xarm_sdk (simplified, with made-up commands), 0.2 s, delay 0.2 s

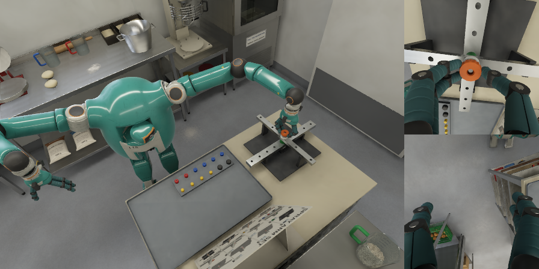R 337 -375 221, 0 -1 -100, 0 100 -1, 126, tips 0 -75 146, 12 74 147, -12 74 147. L 342 684 141, -1 -1 -100, 94 34 -2, 29, tips 0 23 145, 12 -24 146, -12 -22 146. Base. Camera 999 162 1099, -64 11 -76, 29 95 -10
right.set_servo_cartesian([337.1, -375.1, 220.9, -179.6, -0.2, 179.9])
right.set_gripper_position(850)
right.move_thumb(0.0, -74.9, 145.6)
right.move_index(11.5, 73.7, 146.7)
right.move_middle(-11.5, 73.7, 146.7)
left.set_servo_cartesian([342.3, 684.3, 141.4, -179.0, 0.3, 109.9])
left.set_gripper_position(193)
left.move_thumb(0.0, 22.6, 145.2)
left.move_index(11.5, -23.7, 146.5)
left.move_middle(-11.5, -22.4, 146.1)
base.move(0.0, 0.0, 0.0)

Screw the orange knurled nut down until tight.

right.set_servo_cartesian([337.1, -374.9, 220.9, -179.6, -0.2, 179.9])
right.move_index(11.5, 73.6, 146.8)
right.move_middle(-11.5, 73.6, 146.8)
left.set_servo_cartesian([342.8, 682.5, 141.4, -179.5, -0.4, 55.4])
left.set_gripper_position(93)
left.move_thumb(0.0, 14.4, 142.5)
left.move_index(11.5, -14.9, 144.2)
left.move_middle(-11.5, -16.2, 144.5)
